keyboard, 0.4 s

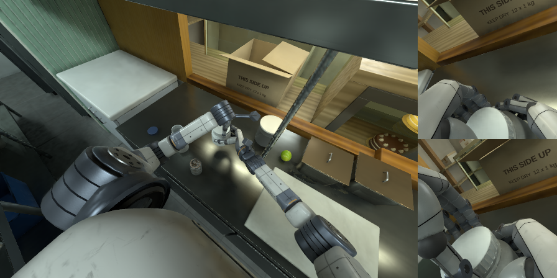R 57 524 406, -83 33 46, 48 -2 88, 80, tips 14 1 124, 20 95 125, 4 96 125, -13 96 122, -28 92 108. L 66 481 406, 1 100 2, -7 2 -100, 68, tips 16 -5 125, 21 -86 126, 4 -90 125, -13 -86 122, -28 -85 109. Head 37 54. Camera 650, 0 81 58, 100 0 0

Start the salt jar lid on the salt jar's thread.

R> x15 L> a3 f2 s4 e45 j1 x15 thumb -2 0 0 middle 1 0 1 ring 2 0 -1
